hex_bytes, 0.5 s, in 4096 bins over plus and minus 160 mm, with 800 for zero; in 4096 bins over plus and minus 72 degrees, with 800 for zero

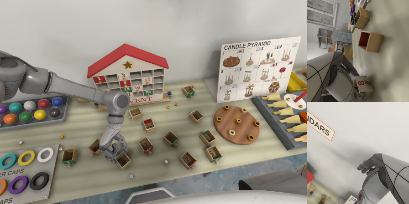R 224 78 499, 0 100 0, -18 0 98, 104, tips 9 -10 133, 25 112 135, 7 113 135, -11 113 131. L -141 626 190, 42 78 -46, 73 0 68, 24, tips 14 -21 134, 16 -77 135, 7 -47 71, -11 -45 62. Base. Camera 659, 0 80 60, 100 0 0

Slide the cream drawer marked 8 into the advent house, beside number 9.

8008008008008008000008008008008008008008008008008008008006B281463575980E73BE798008008008008008008007F37DC8007E47F2800800800
